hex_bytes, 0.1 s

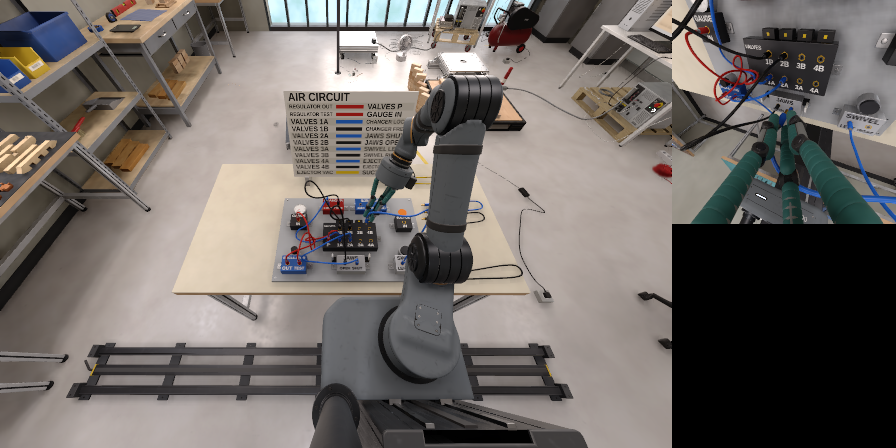R 120 641 448, -35 88 -34, 61 48 63, 15. Base. Head 0 57. Camera 841, 0 84 54, 100 0 0

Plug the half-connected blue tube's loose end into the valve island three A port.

8138568BC8177FD80CFFF800800800800800
